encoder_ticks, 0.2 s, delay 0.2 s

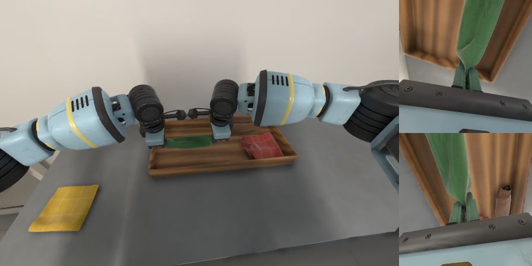R joints 113 29 -98 97 79 -78 -21, 542 -114 102, 23 1 -97, 97 1 23, 5. L joints 102 24 -83 95 70 -89 -20, 540 82 101, 23 0 -97, -97 0 -23, 4. Torso joints 454. Base. Head -7 45. Camera 166 -10 513, 71 -9 -70, -12 -99 0
3333,2379,937,3155,2945,1162,1814,5,3204,2324,1107,3132,2841,1031,1819,4,454,0,0,2048,1970,2556

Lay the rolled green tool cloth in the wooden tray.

3330,2367,935,3116,2931,1177,1795,5,3207,2307,1103,3085,2822,1049,1789,4,454,0,0,2048,1971,2556
